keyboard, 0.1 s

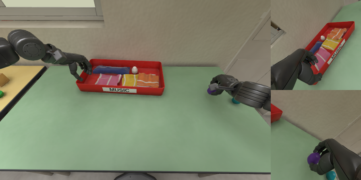R 402 414 390, 9 94 33, 25 -35 90, 34, tips 15 22 124, 21 71 125, 4 71 126, -12 66 122, -28 68 109. L -239 337 406, 8 100 2, -47 5 -88, 35, tips 15 -22 124, 21 -72 125, 4 -72 125, -13 -73 122, -27 -75 109. Base. Head 0 40. Camera 514, 0 74 68, 100 0 0

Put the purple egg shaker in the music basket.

R> a16 r5 w10 q1 x15
